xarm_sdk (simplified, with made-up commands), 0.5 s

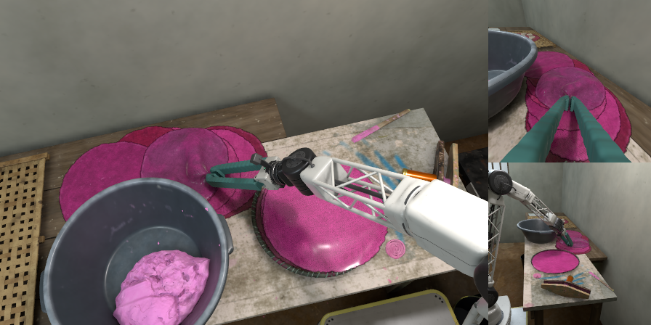R 766 512 34, 47 58 -67, 78 -63 0, 2. Camera 171 439 1134, 49 -2 -87, -20 -98 -9
arm.set_servo_cartesian([766.4, 512.4, 33.6, -179.9, -48.0, 50.9])
arm.set_gripper_position(10)

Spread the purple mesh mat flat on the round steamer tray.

arm.set_servo_cartesian([764.7, 510.0, 49.7, -180.2, -48.0, 51.1])
arm.set_gripper_position(0)
